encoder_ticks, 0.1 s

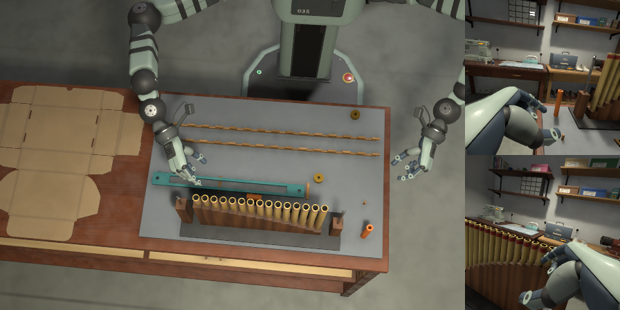R joints 80 65 113 85 39 -13 -57, 624 -272 241, 20 68 -70, 96 1 29, 39, tips 12 4 104, 13 74 105, 5 37 62, -9 34 55. L joints 134 45 -8 113 -42 14 -10, 544 250 146, 33 -77 -54, -94 -33 -10, 20, tips 13 -17 104, 13 -62 105, 5 -37 62, -9 -34 55. Torso joints 674. Base. Camera 1066 -75 1664, -33 -8 -94, -10 99 -5
2961,2783,3334,3012,2489,1898,1399,39,12,4,104,13,74,105,5,37,62,-9,34,55,3575,2559,1957,3328,1572,2205,1932,20,13,-17,104,13,-62,105,5,-37,62,-9,-34,55,674,0,0,2048

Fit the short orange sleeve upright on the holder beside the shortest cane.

2962,2738,3321,2964,2528,1824,1233,39,13,5,104,13,74,105,5,37,62,-9,34,55,3574,2559,1958,3328,1572,2205,1932,20,13,-17,105,13,-62,105,5,-37,62,-9,-34,55,675,0,0,2048
